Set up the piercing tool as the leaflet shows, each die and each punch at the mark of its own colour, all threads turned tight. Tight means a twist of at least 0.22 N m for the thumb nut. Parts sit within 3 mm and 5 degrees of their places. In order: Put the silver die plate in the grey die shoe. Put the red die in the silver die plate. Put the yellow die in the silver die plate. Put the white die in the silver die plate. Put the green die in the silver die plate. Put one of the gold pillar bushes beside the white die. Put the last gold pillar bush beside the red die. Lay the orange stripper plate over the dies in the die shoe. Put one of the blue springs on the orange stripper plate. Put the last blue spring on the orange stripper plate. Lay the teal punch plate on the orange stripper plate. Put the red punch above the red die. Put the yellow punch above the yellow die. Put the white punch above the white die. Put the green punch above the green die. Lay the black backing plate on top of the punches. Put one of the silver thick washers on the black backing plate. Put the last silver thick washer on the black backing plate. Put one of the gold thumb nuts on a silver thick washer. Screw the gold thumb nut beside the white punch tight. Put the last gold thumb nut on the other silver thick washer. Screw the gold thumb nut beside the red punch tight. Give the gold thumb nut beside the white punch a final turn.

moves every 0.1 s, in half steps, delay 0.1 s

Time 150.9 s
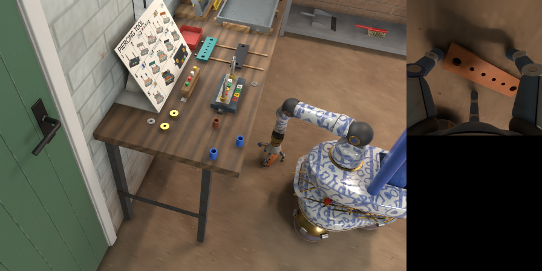C549 R636938581502600501565498576124t500430647i561535647m440535646e628799553

hold
Rt500505500i496498500m505497500
hold
Ri496497500m505497500
Rt500502500i495497500m505497500
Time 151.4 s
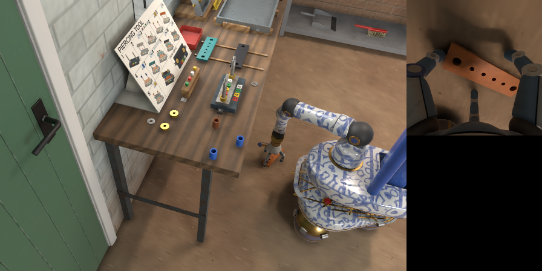C549 R636938581502600501565498576116t500434647i558534646m444533646e628799553

Ri495497500m505497500
Rt500502500i495497500m505497500
Rt500503500i495497500m505497500
Rt500499500i495497500m505497500
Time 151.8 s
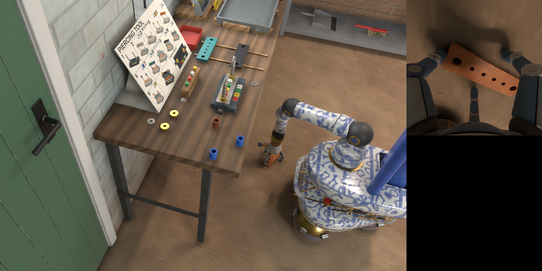C549 R636938581502600501565498576107t500436647i554531646m449529646e628799553

Rt500498500i495497500m505497500
Ri495497500m505497500
Ri495497500m505497500
Ri495497501m505497501
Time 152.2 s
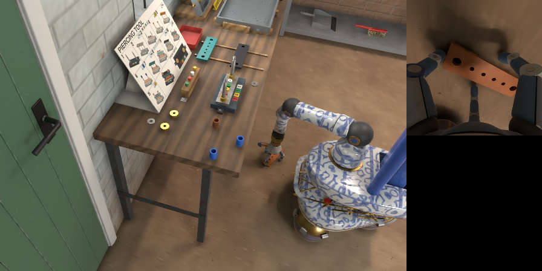C549 R636938581502600501565498576100t500434647i549528646m455526646e628799553

Ri495497501m505497501
Ri495497500m504497500
R500502500m504498500
Ri496498500m504498500
Ri495498500m505498500
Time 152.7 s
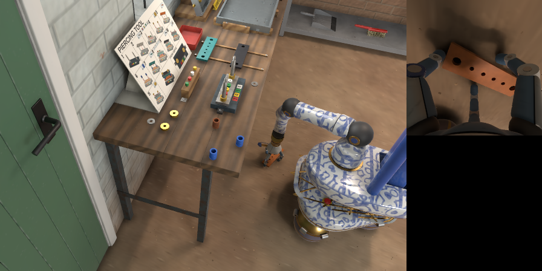C549 R636938581502600501565498576093t500434647i544525646m459523647e628799553

Ri495498500
hold
Ri496498500m505497500
Ri496497500
hold
Ri496498500m505497500
Ri496498500
Ri496498500
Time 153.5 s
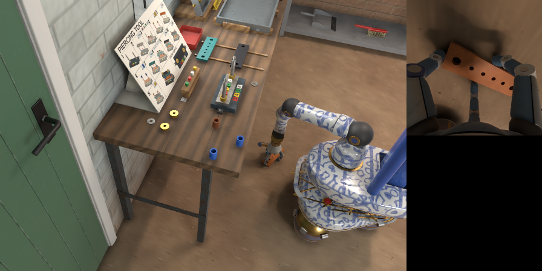C549 R636938581503600501565498576086t500434647i538522646m463521647e628799553

Ri496498500m505497500
Ri496498500
Ri496498500m505497500
Ri496498500
Ri496498500m505497499
R500504500i499500500
R500506500m505497500
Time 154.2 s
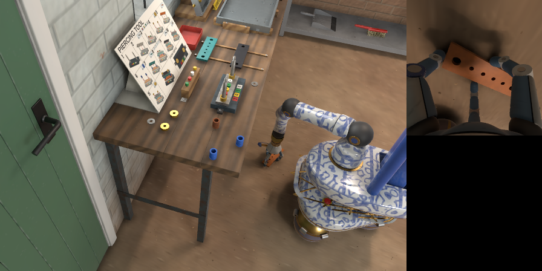C549 R636938581502600501565498576080t500434647i535521647m467519647e628798553

Rt500511500i495497499m505497499
R499506498t500519500i486492497m514493496
Rt500525499i478487493m522488492
Rt500522499i476486492m524487491
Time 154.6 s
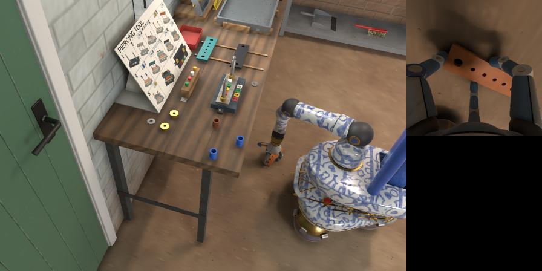C549 R636938581502600501565498576074t500441647i534520646m469517646e628799553

Ri476486491m524488491
R502506499t500517499m524490491
Ri476489492
Rt500517499i476491492m522492492
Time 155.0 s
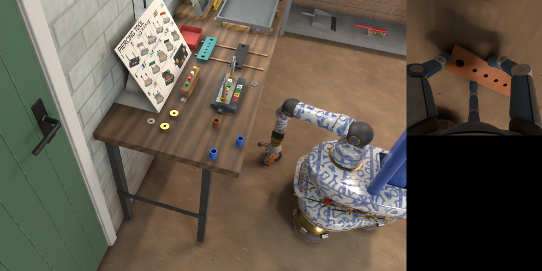C549 R636938581502600501565498576069t500444647i533517645m470516646e628799553

hold
Ri475492493m523492492
hold
Ri476494493m523493492
hold
R500500500
R503500501i476495493m524494492
R504500500i474493492m526493491
R504498500t500511499i478495493m522495493
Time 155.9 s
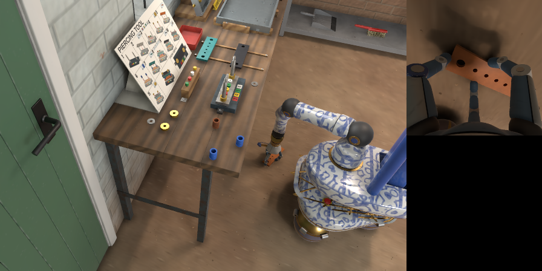C549 R635938581502600501565498576068t500445647i532519646m470516645e628798553

R503498501i486492496m514492495
R503492501
R503488501t500507500i484491495m516492494
R500484500t500506500i483493495m517493494
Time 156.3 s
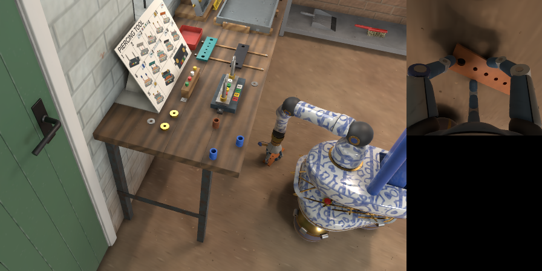C549 R636937581502600500565499576060t500453646i532516646m472514645e629797554

R500480500t500507500i482493494
R500482500t500515497i482491494m517491494
R500488500t500516496i486492495m514492495
Rt500501501i508505507m491505507
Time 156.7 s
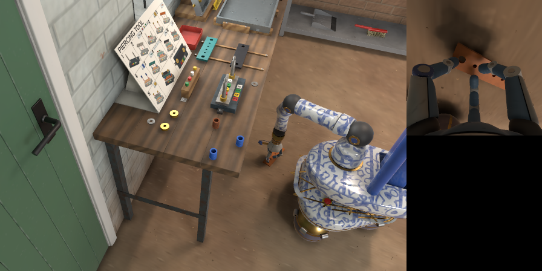C549 R636933581502600501565498576027t500462646i513507640m489506639e628793555

Rt500499503i508505508m491506509
Rt500499503i506504506m493505507
Rt500503501
Rt500505500i497498501m503498501
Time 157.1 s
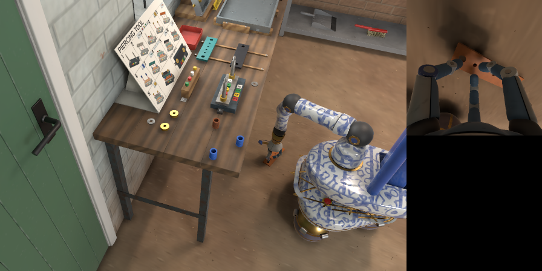C549 R636932581502600500565498576029t500468646i516509646m486508646e628792554

Rt500505500i497498500m504498500
Rt500505500i496498500m504498500
Rt500505500i496498500m505497500
Rt500505500i496498500m504497500
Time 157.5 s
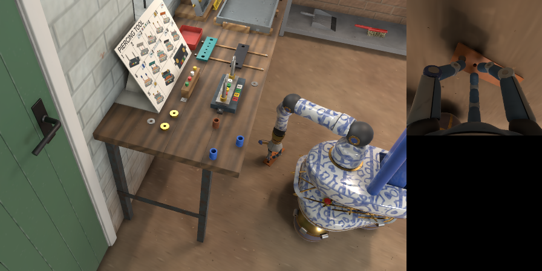C549 R636932581502600500565498576020t500474647i513507646m489506647e628793554

Rt500505500i496498500m505497500
Rt500505500i496497500m505497500
Rt500505500i496497500
Rt500505500i495497500
